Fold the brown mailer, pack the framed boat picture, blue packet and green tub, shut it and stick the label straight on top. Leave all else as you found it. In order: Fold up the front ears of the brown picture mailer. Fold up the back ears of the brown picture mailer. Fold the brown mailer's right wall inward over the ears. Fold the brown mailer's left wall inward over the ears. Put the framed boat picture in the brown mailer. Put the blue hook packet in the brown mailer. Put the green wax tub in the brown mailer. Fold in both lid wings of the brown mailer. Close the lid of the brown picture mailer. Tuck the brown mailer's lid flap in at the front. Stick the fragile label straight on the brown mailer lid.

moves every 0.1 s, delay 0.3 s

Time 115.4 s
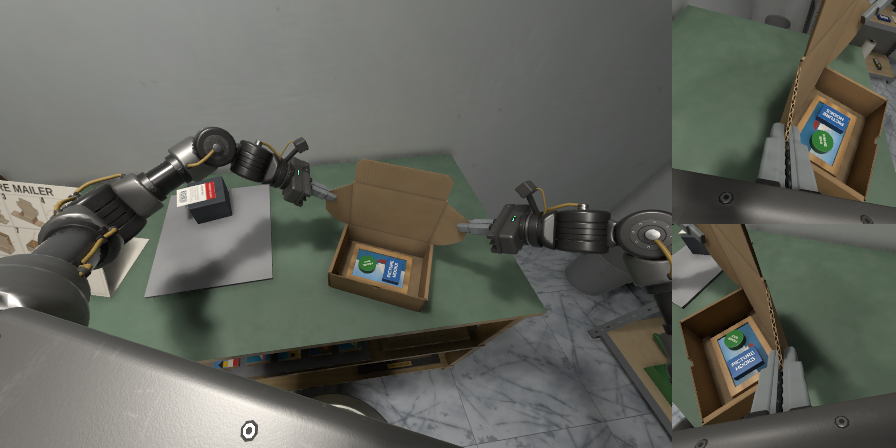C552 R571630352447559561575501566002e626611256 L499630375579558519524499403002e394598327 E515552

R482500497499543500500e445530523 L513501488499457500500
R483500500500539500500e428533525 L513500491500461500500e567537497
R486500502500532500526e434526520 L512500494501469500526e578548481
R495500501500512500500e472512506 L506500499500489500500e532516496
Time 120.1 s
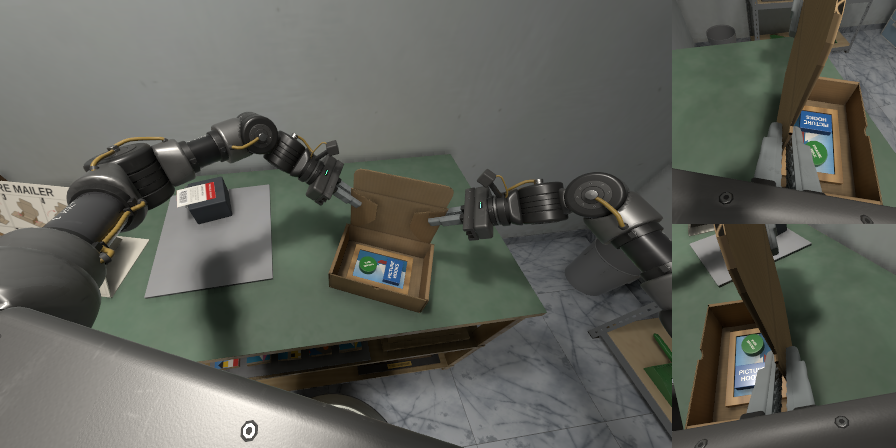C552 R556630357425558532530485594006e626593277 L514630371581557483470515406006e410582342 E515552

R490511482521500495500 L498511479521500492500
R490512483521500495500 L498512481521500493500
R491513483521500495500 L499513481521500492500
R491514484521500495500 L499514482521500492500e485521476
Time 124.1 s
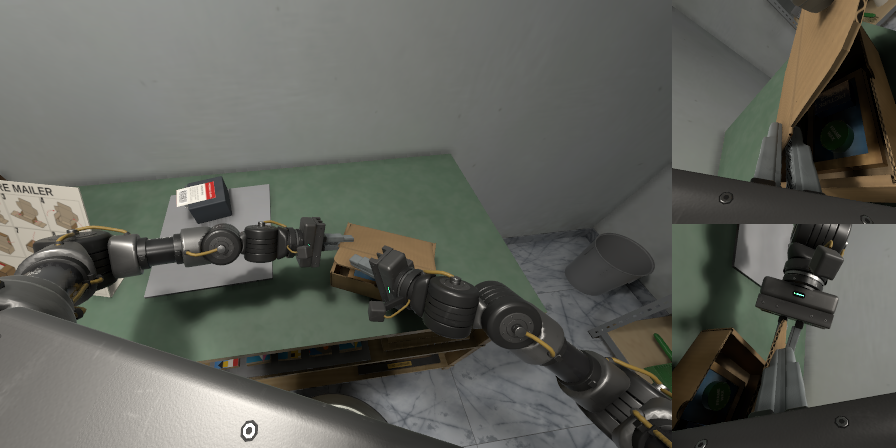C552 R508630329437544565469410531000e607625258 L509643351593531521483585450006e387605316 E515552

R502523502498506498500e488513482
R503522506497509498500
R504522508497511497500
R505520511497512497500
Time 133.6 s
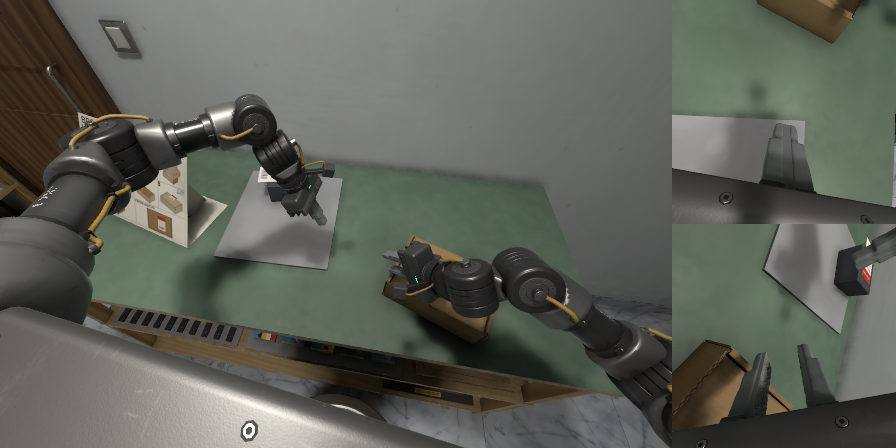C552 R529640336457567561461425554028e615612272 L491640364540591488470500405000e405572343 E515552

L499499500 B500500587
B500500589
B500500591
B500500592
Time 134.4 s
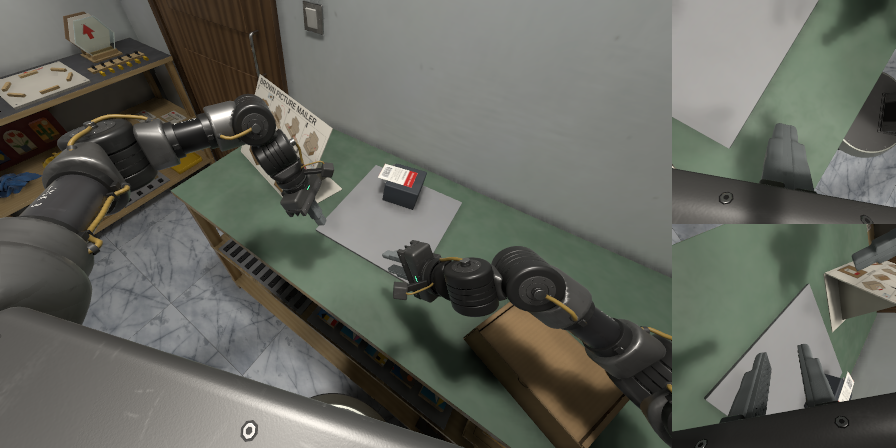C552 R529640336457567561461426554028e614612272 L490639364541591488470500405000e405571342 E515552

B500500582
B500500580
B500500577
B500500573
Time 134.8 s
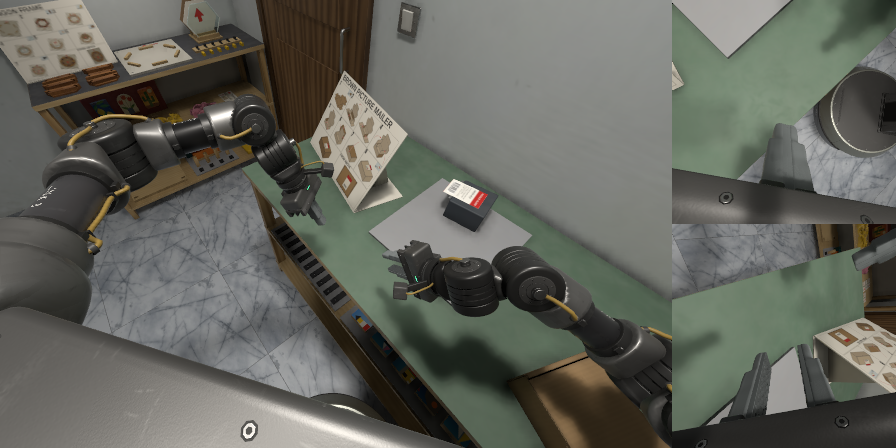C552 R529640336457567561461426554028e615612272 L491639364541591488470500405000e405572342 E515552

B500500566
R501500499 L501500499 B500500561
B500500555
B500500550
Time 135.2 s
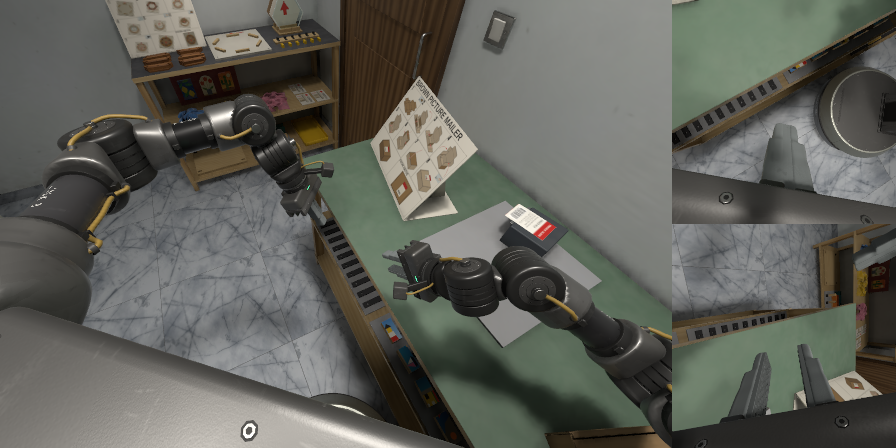C552 R529640336457567561461426554028e616612268 L491639364541591488470500405000e409572345 E515552

L501500500 B500500544
B500500537
L501500500 B500500530
R501500500 B500500523
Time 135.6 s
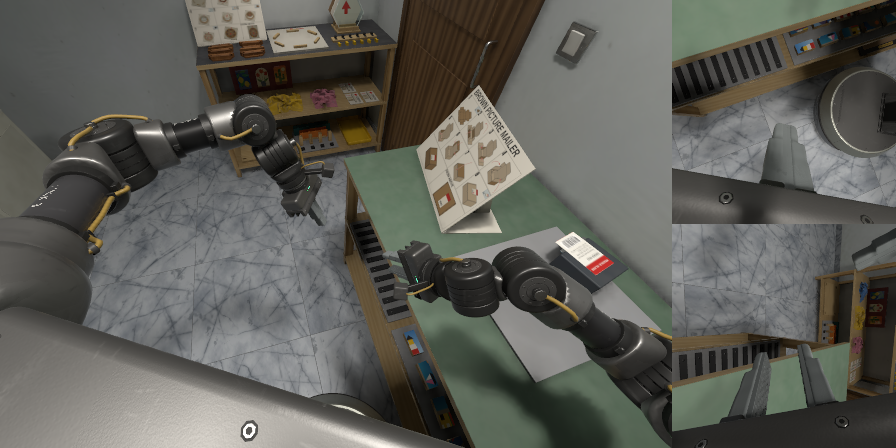C552 R529640336457567561461425554028e615612270 L491640363541591488470500405000e407572344 E515552

B500500516
R502500499500501500500 L502499500 B500500508
hold
L501500500
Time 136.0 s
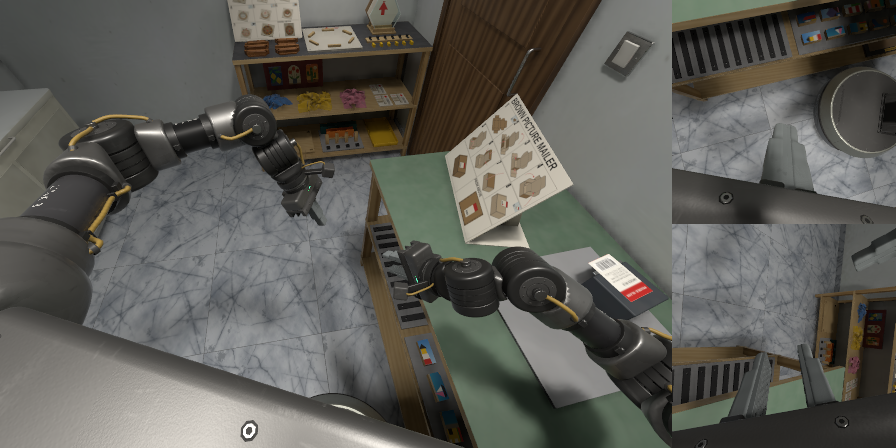C552 R530640336457567561461426554028e616612268 L491640364541591488470500405000e409572345 E515552

hold
hold
hold
E497500
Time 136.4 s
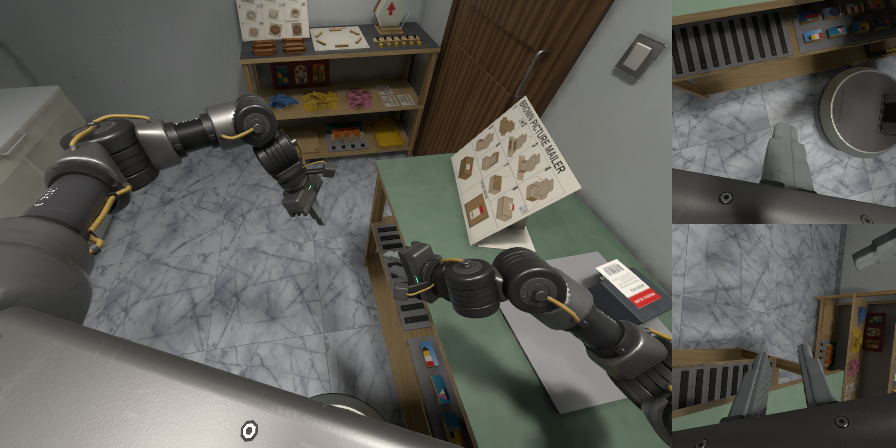C552 R530640335458567561462426555028e616612268 L491640364541591488470500405000e409572345 E515552

E479498
E449496
E413492
E385490
E371488
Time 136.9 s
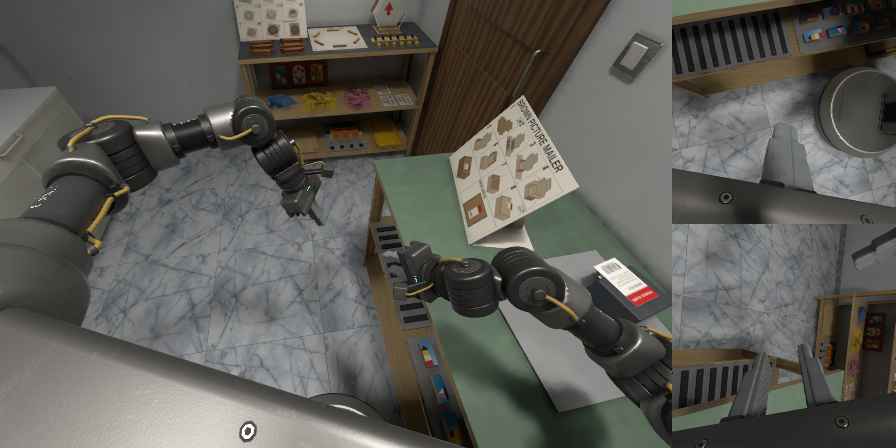C552 R526640336456567560460426553028e615612272 L486640363541591489473500404000e405572342 E513552

E375489
E398491
E434494
hold
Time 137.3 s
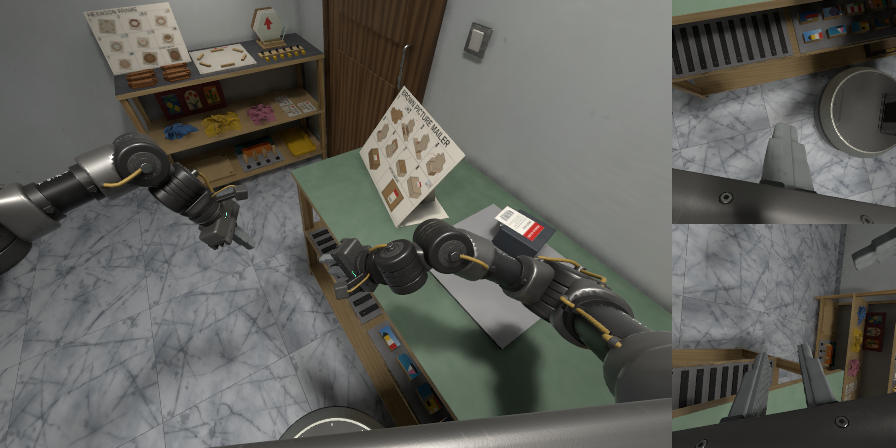C549 R479641338434567534440426530028e587613319 L431640345542591508518500402000e368572290 E487549

hold
hold
hold
hold
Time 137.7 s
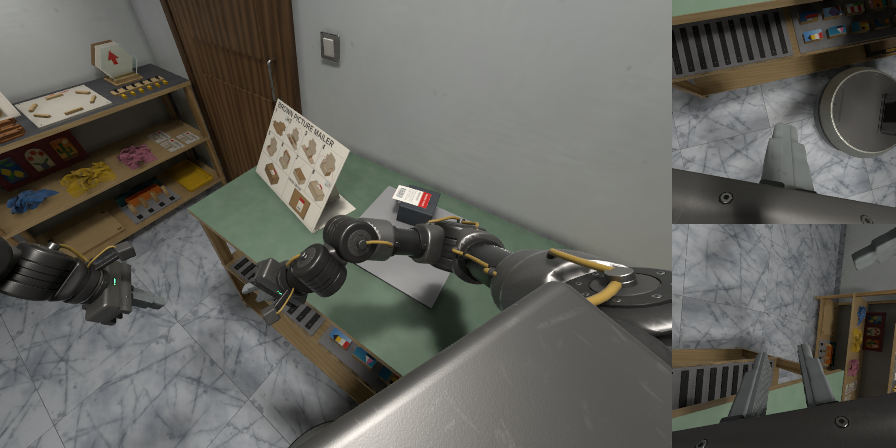C548 R450641328427567515434426512028e559613340 L403641322538591519545500411000e357573251 E471548

hold
R504504522498512500500
R510508544495524500500
R517510558494532500500
R522509559495533500500
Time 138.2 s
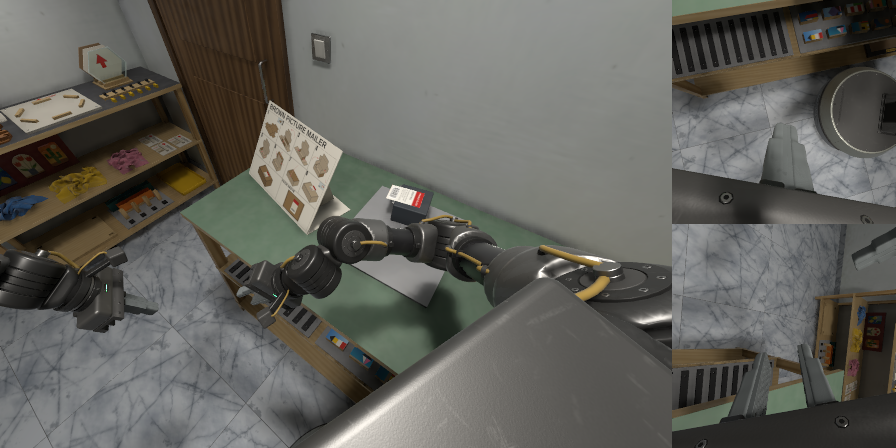C548 R449642330427567516435426515028e558613341 L402641320537591520546500411000e357573249 E470548

R528508557496533500500
R533507555496534501500
R538505555497534501500
R541505553498534501500
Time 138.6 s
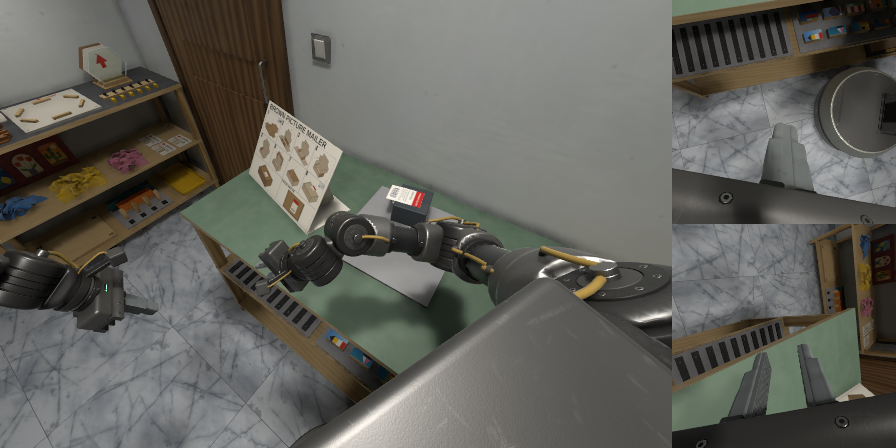C548 R456645349437569537445428542028e561614340 L402641320537591520546500411000e357573249 E470548

R544504552499533502500
R546505550500533502500
R549505549501534502500
R549506547502534502500
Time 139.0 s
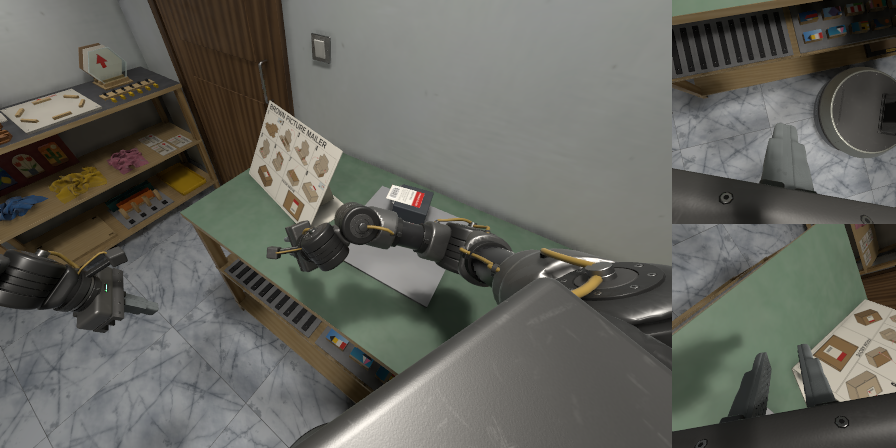C548 R471647370458570558471429564028e565615339 L402641320537591520546500411000e357573249 E470548

R549506546503534502500
R548506544504533502500
R546506541504533502500
R545505539505533502500
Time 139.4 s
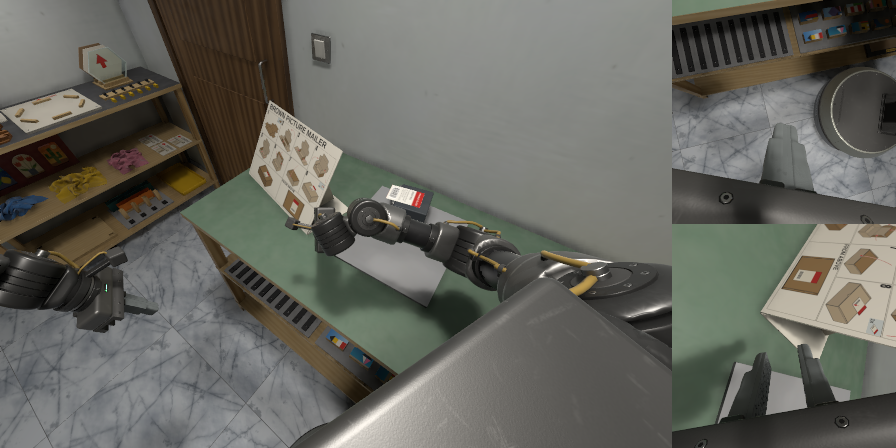C548 R492650391488568573508428569028e571615338 L402641320537591520546500411000e357573249 E470548

R543506536506533502500
R542506534508532502500
R541507531509532502500
R540507528509532501500
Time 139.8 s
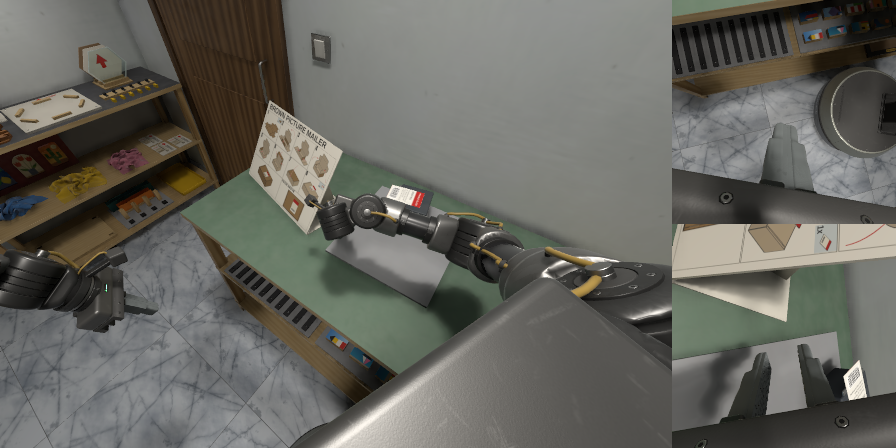C548 R509652406519563575538425554028e570611341 L402641320537591520546500411000e357573249 E470548

R539507523510532501500
R538507519511532501500
R537506514512531501500
R535504511512530500500
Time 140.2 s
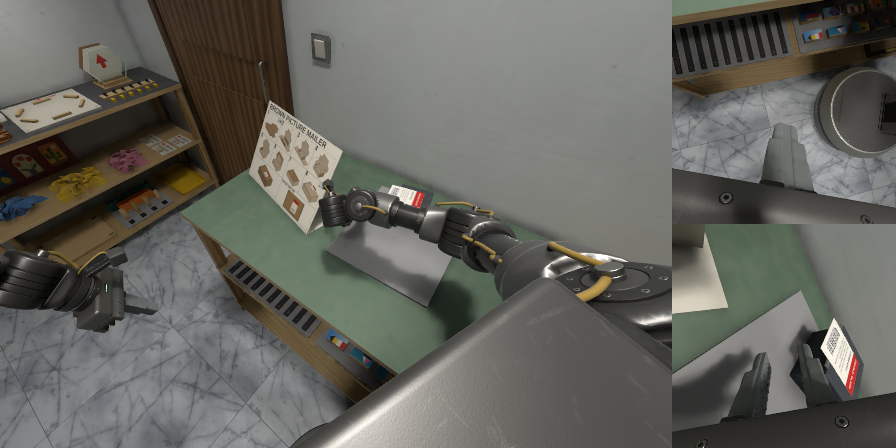C548 R525655417549555567556421524028e564608345 L402641320537591520546500411000e357573249 E470548

R529503507510525500500
R521501505508518500500
R511500502504510500500
hold
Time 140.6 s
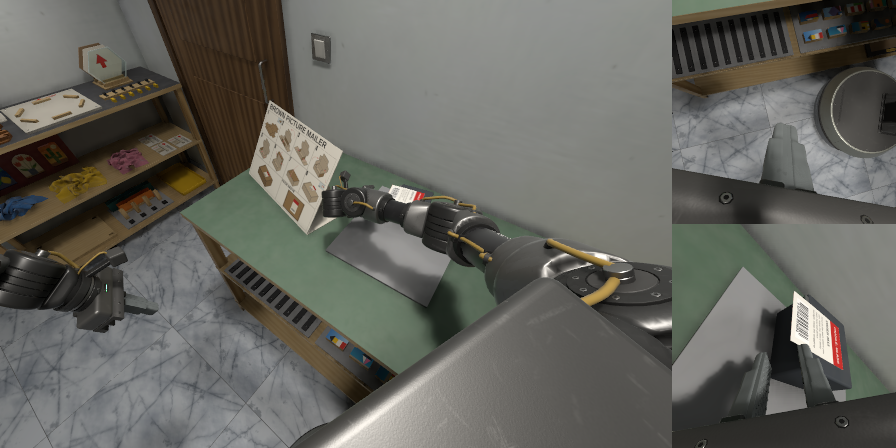C548 R539657421573546551559420489028e556606347 L402641320537591520546500411000e357573249 E470548

R500500499
hold
hold
hold
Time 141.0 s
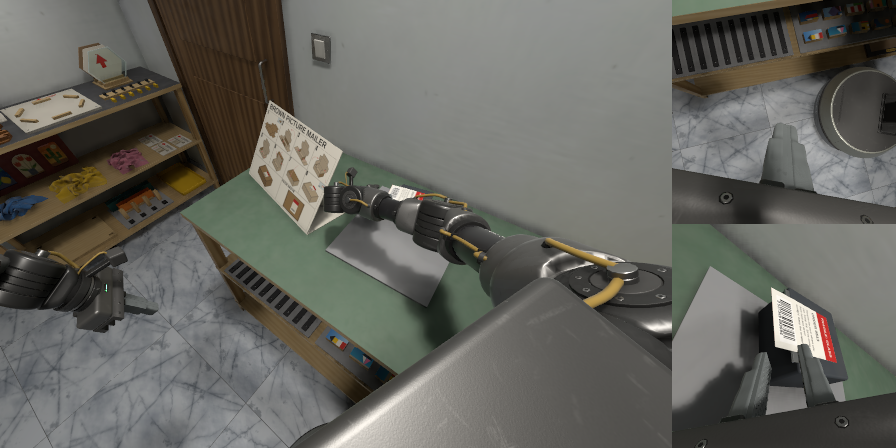C548 R542657422577545546558421480028e553605347 L402641320537591520546500411000e357573249 E470548

hold
R499501501
hold
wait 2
R507500507
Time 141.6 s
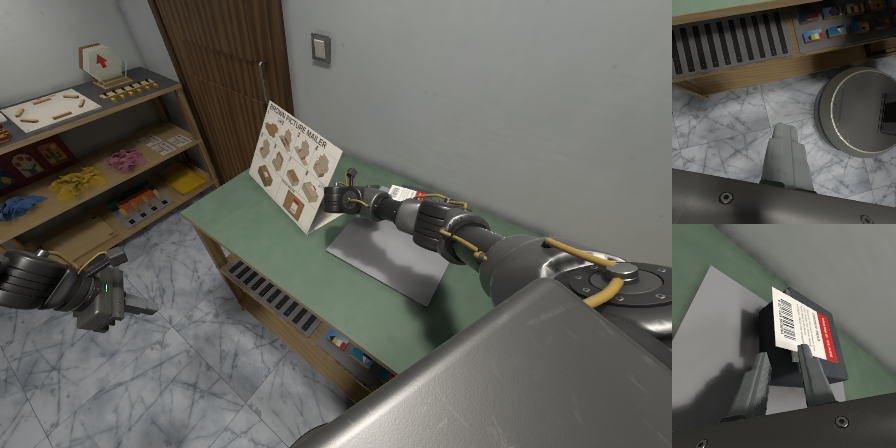C548 R542657422577545546558421481028e553606347 L402641320537591520546500411000e357573249 E470548

R514501514
R517501518
R513501515500499500500
R507500509
hold
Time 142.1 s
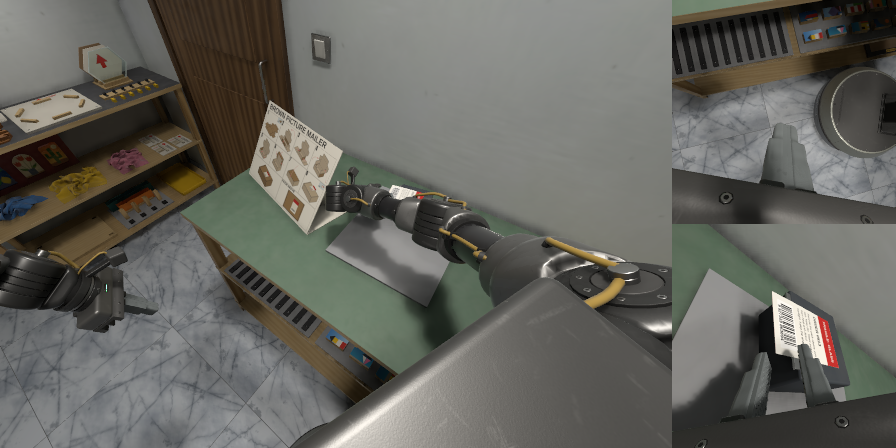C548 R544658425577544546557420481028e553605348 L402641320537591520546500411000e357573249 E470548

hold
R500500500
hold
hold
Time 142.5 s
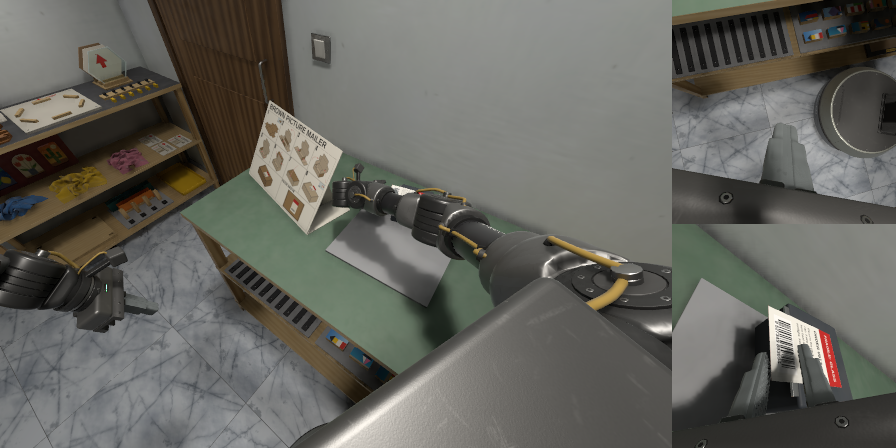C548 R548658429577544546558420481028e552603349 L402641320537591520546500411000e357573249 E470548

R500496500
R500492500
R501490500
R500492499500500500489
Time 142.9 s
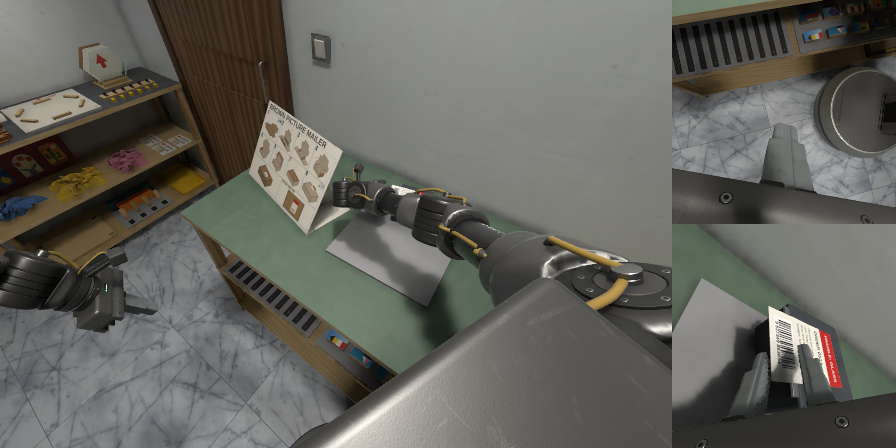C548 R548658429577544546558420481028e552603349 L402641320537591520546500411000e357573249 E470548

R500494500
R499496500500500500482
R499497501
R498498500500500500493
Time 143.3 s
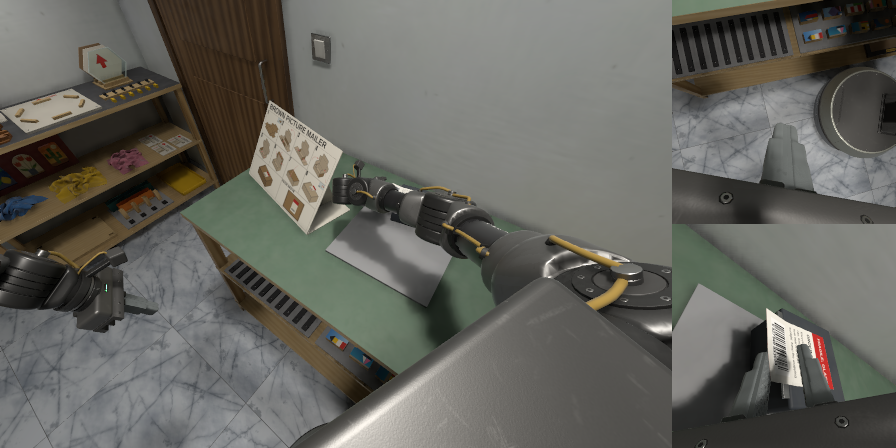C548 R548654429577545546558421481017e554602349 L402641320537591520546500411000e357573249 E470548

hold
R498500500
hold
R497500500
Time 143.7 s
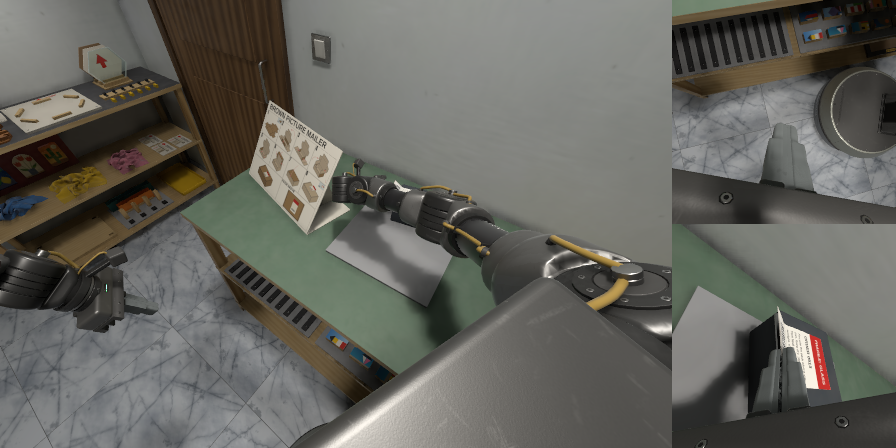C548 R548654429577544546558420481000e554602350 L402641320537591520546500411000e357573249 E470548

hold
hold
R499494500
R501488500
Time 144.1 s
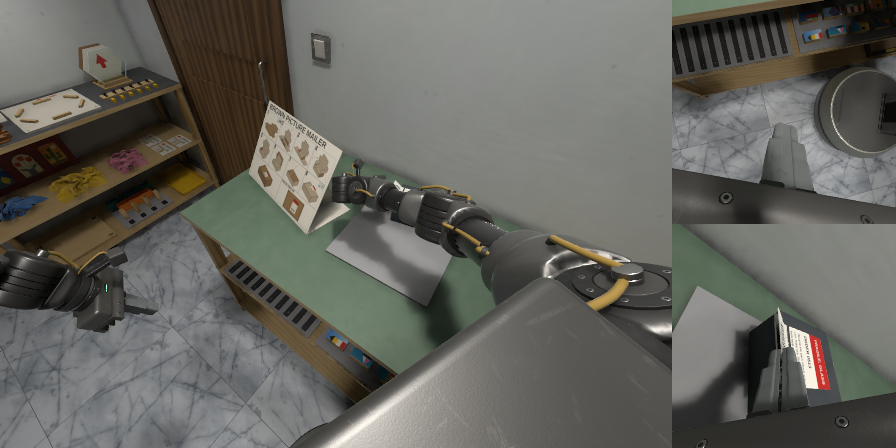C548 R547654429577544546557420481000e554602350 L402641320537591520546500411000e357573249 E470548

R503482499500500500500
R505480498500500499500
R507477497499500497500
R507475497498500495500
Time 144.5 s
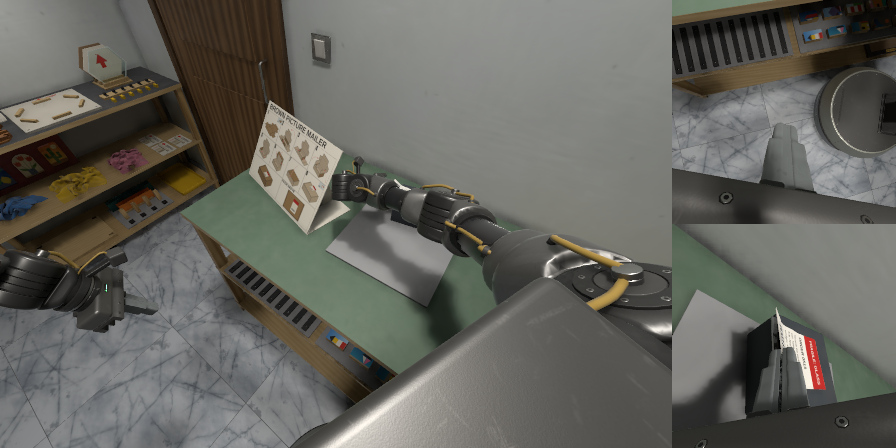C548 R548650429577544547557420481000e557601350 L402641320537591520546500411000e357573249 E470548

R503475497497500494500
R501477497497500494500
R499485498
R500493499499501498500
